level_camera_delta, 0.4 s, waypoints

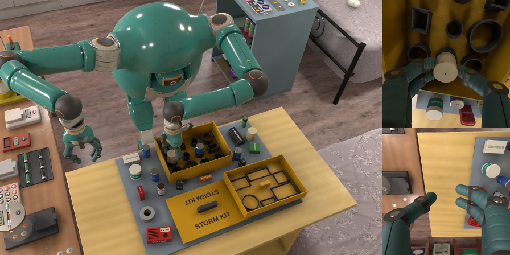R -313 981 691, 1 100 -1, 91 0 42, 29, tips 0 -24 146, 12 23 146, -12 23 146. L -38 1119 811, -3 100 0, 53 1 -85, 28, tips 0 23 145, 12 -22 146, -12 -22 147. Base. Camera 1893, 2 76 64, 100 -3 0

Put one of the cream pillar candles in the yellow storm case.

R500500499500500500501t500500500i500501501m500501501 L501519501500500500486t500484495i500511497m500513496 B500500500
